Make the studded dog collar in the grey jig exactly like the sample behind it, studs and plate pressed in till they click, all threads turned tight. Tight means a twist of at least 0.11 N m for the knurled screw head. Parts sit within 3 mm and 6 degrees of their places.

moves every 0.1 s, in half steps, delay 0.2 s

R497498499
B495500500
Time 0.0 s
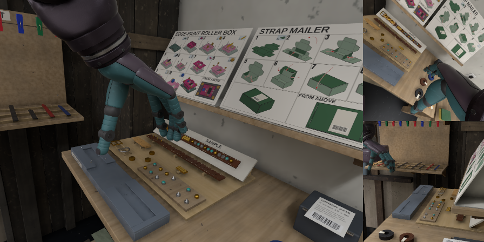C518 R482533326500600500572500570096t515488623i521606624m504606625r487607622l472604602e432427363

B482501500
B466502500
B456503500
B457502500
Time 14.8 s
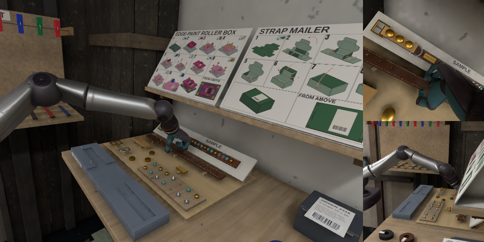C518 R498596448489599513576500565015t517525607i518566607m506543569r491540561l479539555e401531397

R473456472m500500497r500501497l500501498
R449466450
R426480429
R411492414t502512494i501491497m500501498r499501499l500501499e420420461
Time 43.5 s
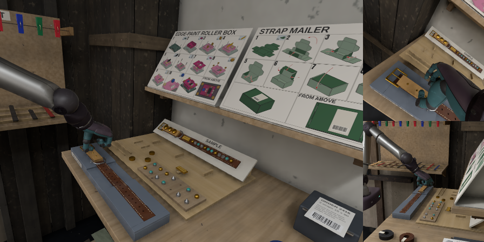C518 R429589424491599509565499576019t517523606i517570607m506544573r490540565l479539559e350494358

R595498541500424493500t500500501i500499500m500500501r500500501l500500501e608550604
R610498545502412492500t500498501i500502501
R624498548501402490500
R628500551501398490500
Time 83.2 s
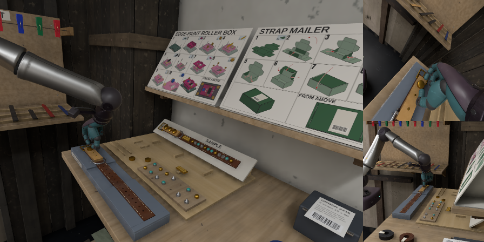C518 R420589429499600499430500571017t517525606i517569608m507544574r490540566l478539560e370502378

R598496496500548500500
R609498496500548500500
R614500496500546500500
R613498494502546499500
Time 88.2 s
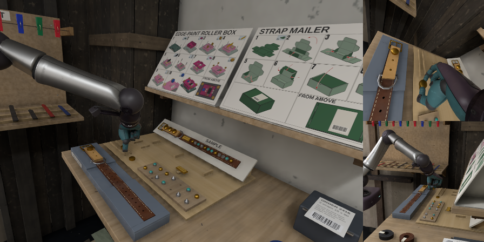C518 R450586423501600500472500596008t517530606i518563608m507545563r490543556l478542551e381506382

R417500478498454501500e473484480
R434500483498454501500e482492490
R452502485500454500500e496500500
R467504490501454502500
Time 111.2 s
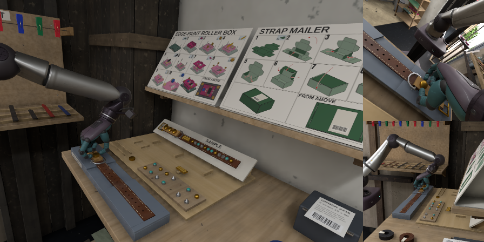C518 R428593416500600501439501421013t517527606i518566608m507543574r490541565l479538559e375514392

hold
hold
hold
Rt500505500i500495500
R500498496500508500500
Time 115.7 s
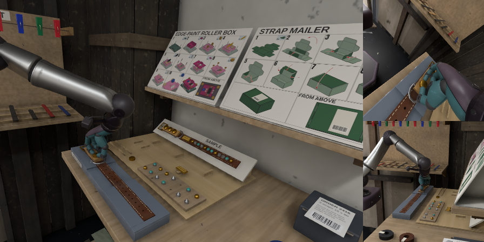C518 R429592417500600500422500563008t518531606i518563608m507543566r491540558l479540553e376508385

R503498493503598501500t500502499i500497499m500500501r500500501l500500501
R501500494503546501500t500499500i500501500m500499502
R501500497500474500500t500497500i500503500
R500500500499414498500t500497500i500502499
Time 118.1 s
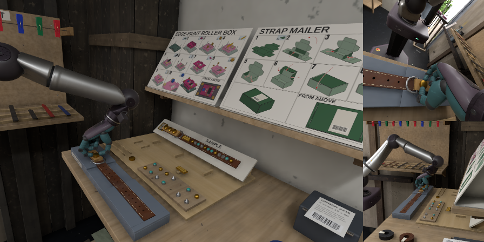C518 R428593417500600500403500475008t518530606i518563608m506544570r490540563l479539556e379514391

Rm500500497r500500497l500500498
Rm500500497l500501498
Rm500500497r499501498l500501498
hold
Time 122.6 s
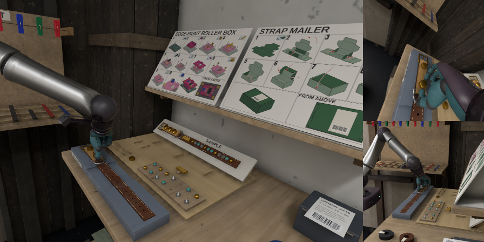C518 R429592417499600500458499591016t517525606i517569608m507543574r490541563l478539559e367502379

R530484509500478500500
R544488517500458500500
R562494526500434500500
R578496533500416500500
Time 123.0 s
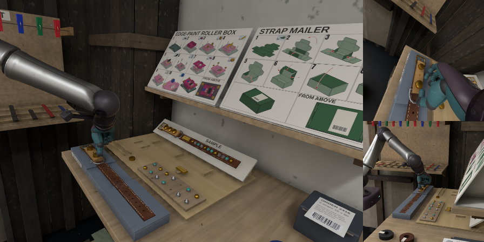C518 R431588417500600500455500589016t517525606i517569608m507543574r490540566l479539559e368503379

R588500536500404500500
R589504535500400500500e640584533
R586514533500398500500e641586516
R579522530503404501500e628592510
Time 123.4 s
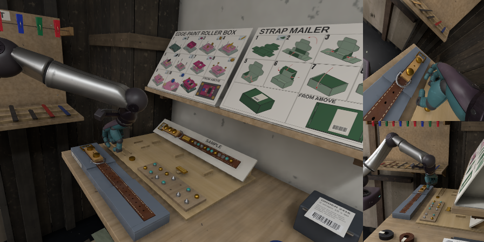C518 R443588423500600500422500562016t517525606i517569608m507543574r490540566l479539559e385513388

R556534521503418501500e596582509
R531540511502438499500e563556505
R512536504502462499500
R503528501500480500500
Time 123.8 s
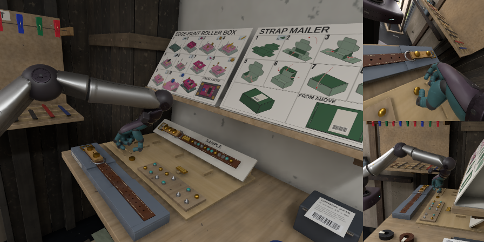C518 R456591428500600500401500511016t517525606i517569608m507543574r490540566l479539559e406527391

hold
R499508498500498500500
hold
hold
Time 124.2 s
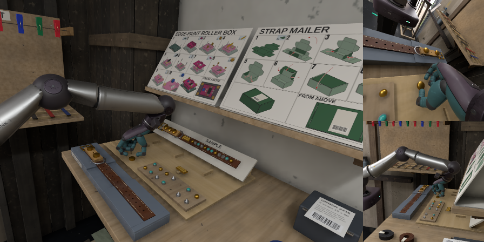C518 R458597429500600500400500494016t517525606i517569608m507543574r490540566l479539559e410532391

R499500498
R499506498
R499514498
R499518498
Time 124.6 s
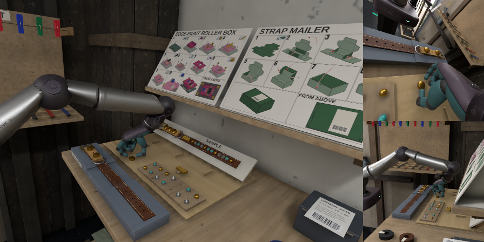C518 R458597429500600500400500494016t517525606i517569608m507543574r490540566l479539559e410532391

R499516498
hold
hold
hold
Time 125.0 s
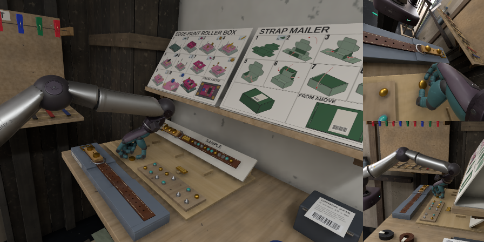C518 R458600429500600500400500494016t517525606i517569608m507543574r490540566l479539559e410532392

Rt501505500i501495500
hold
Ri501495500
Ri500495500
Rt500499499i500498499
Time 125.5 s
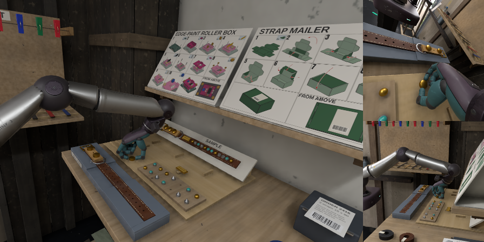C518 R458600429500600500400500494011t517528607i518565607m507543574r490540566l479539559e410532392

Rt500503498i501496498m500500498r500500498l500501498
Rt500507496i501493496m500500497r500500497l500500497
Rt501508497m500500497l501500497
R501494497t501509497i502491497m500500497r500500497l501500498
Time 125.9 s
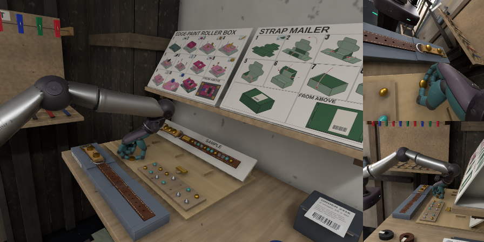C518 R458600429500600500400500494010t517528606i518563607m507543573r490540565l479539559e410533392

R501488497t500507498i501492497m500500497r500500497l501501498
R501482497t500504499i501495499m500500497l500500498
R499480498t500503499m500500497r499500497l500500498
R499478498m500500497l500500498
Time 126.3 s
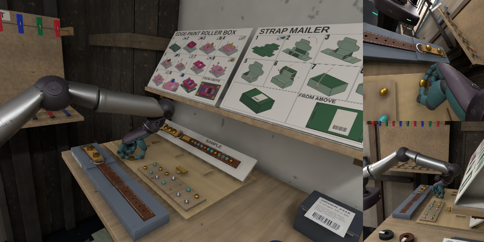C518 R458600429500600500400500494008t518530606i518563608m507543569r491540561l479540555e410532392

R499472498m500500497r500501497
R498464497500496500500m500501498l500501499e512484478
R495454496500490500500e529472453
R487450494500478500500e538464437
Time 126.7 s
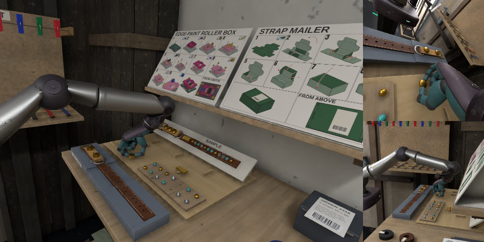C518 R458596429500600500400500494008t518530606i518563608m507543565r490540558l479540553e410531391

R475452490500468500500m500501499r499501499l500501499e536462434
R460462490502460499500e517464449
R449476490502456499500e488464474
R443488489500452500500e459468503
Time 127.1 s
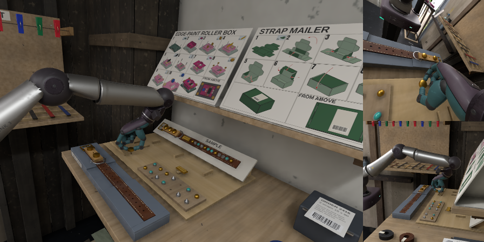C518 R456589428500600500401500484009t518530606i518563608m507545564r490541557l479541552e415526383

R439496487500452500500e438468521
R439498487498452501500e426470529
R439498487500454500500e420472530
R439498487500454500500t500502499r500501500e414474532
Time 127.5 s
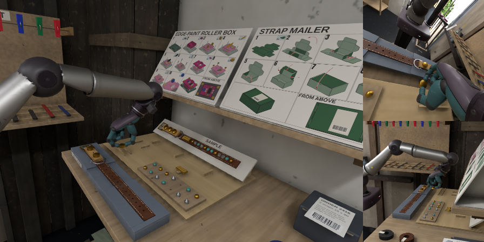C518 R447586427500600500409500459009t518530606i518563608m507545563r490542557l478542551e410520381

R441498486500454500500t500503499i501494497e410478530
R441498486500454500500e404482529
R441498486500454500500i500495497e401486528
R443498485500456500500e401490524
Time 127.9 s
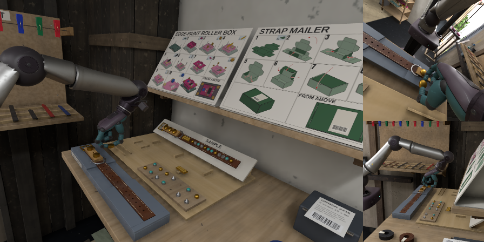C518 R437586425500600500423500436009t518530607i518563608m507545563r490543557l478542551e396515385

R445498485498458501500e404494521
R454500487500462500500t500503498e417498515
R463500491500470500500e432500513
R473502491500478500500e451502508
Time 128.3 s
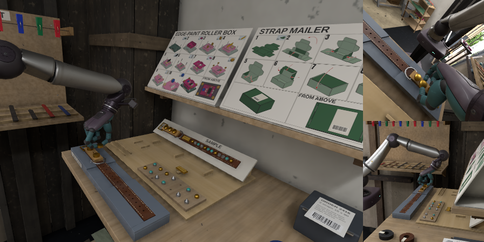C518 R427586423500600500442500418009t518530607i518563608m507545563r490543557l478542551e379512389

R481504493500484500500e465504508
R490504495
R495502496499494498500
hold
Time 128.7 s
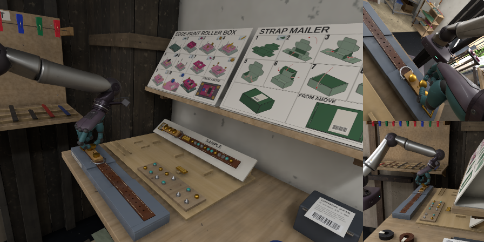C518 R422587422500600500455500410009t518530606i518563608m507545563r490543557l478542551e370512391

hold
hold
R502506499
R503512501
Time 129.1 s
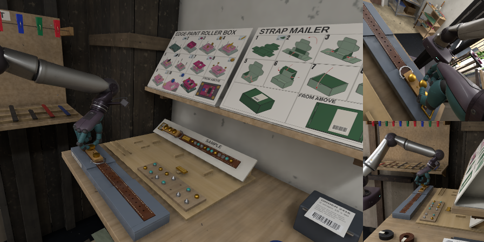C518 R422587422501600500458500409009t518530606i518563608m507545563r490543557l478542551e368512391

R506516501
R507516503
R506516501
R503514498
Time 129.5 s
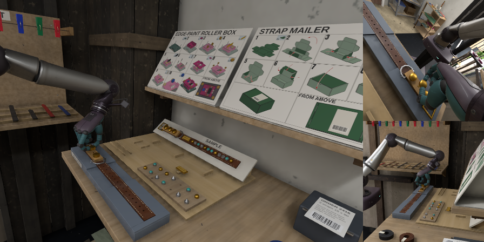C518 R422589422501600500458500409009t518530606i518563608m507545563r490543557l478542551e368513392

R501512497
R501508497
hold
R501502497
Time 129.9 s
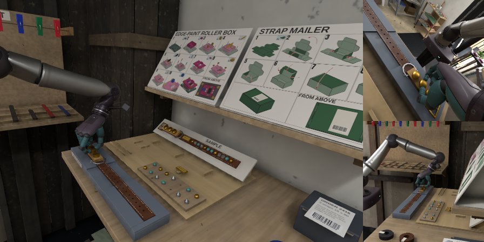C518 R423592423501600500458500409009t518530606i518563608m507545563r490543557l478542551e369514393

Ri501495498
hold
hold
R502500499500534500500
R502500499503570501500
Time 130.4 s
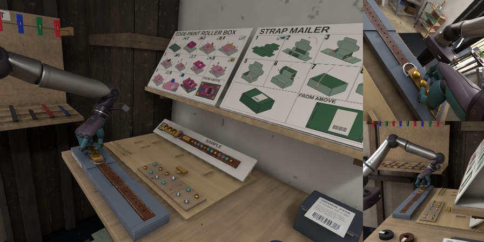C518 R423592423501600500458500409009t518530606i518563607m507545563r490543557l478542551e369515393

R502500499503598501500
R502500499501606502500i501494498
R502498499501610502500t500504498i501493497
R503498498501610502500t500505498i501492497r500500499
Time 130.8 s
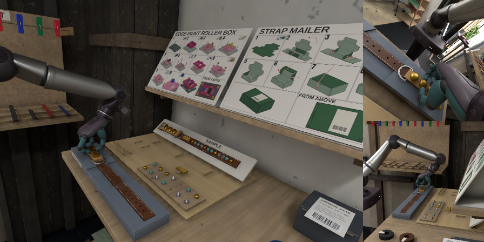C518 R423593423501600500427501431009t517530606i518563607m507545563r490543557l478542551e372516394

R503498498503610501500t500506497
R503498498501604502500t500505498i501493497
R503500498500576500500t500502499i500498499
Rt500499500i500501500r500500501
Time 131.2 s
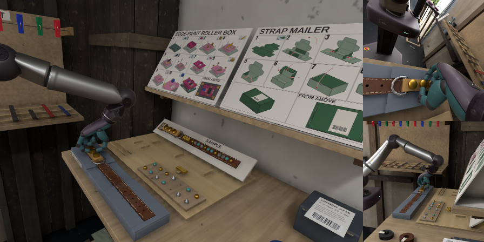C518 R423593423501600500401501486009t517530606i518563607m507545563r490543556l478542551e376515392

R500500496t501497500i500502500
R498498494502496499500
R498498494502454499500t500498500
R497498495500408500500
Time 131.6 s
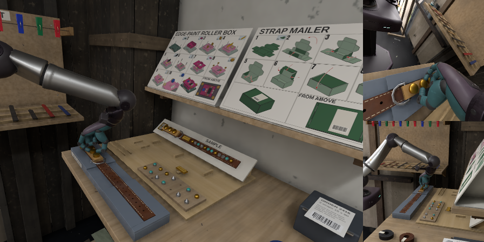C518 R424593423501600500401501512012t517528606i518565607m507545563r490542557l478542551e376512390

R496500498500374500500m500500501
R495500496498360501500i500501500m500499505r500500503l500499504
R497498495498356501500m500500506r500499504l500499503
R497498495498362501500m500500506l501498505
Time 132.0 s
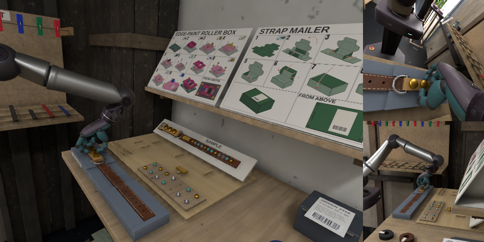C518 R423593423501600501407501462014t517527606i518565607m507545564r490542557l478541552e376514392

R498496497498400501500t500501500m500499505r500500502l501499504
Rr500500502l501499503
Rr500500502
Rl500500501
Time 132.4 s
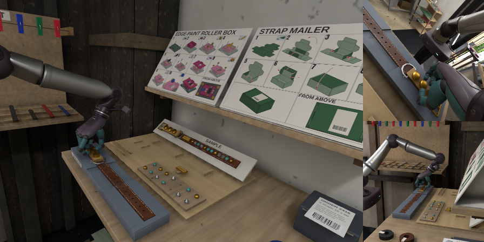C518 R423593422500600501454500411013t517527607i518566607m507544572r490542562l479539557e370514393

Rr500499501
Rr500499501
Ri500495501m500500502r500499503l500500501
R500500496
R500500496500524500500i500495500
